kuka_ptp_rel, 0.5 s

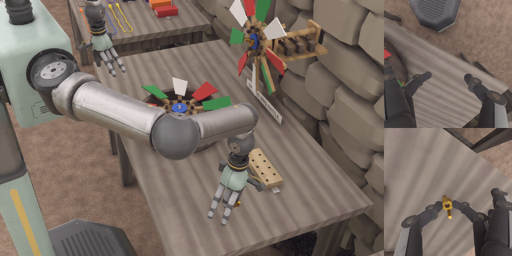R joints 103 70 -124 98 -72 1 -87, 445 -481 61, -6 -3 -100, -91 -40 6, 15, tips 0 -19 144, 23 87 140, 0 14 146, -23 89 140. L joints 114 74 -119 135 -78 2 74, 361 320 143, 1 -6 -100, -24 97 -6, 65, tips 0 42 145, 23 -103 129, 0 -41 146, -23 -102 129. Torso joints 746. Base. Camera -103 -1148 1049, 40 66 -63, 86 -51 1

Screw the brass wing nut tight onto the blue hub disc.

R: PTP_REL {A1 1.31, A2 -13.94, A3 4.33, A4 10.37, A5 -2.00, A6 1.37, A7 5.61}
R: GRIP(0.2)
R: SET_thumb({thumb_x 0.0, thumb_y 6.1, thumb_z -3.9})
R: SET_index({index_x 0.0, index_y -5.8, index_z 3.1})
R: SET_middle({middle_x 0.0, middle_y -8.3, middle_z -7.1})
L: PTP_REL {A1 0.22, A2 0.08, A3 0.13, A4 0.22, A5 -0.22, A6 0.18, A7 0.17}
L: GRIP(65.6)
SET_torso({t1 -1.3})
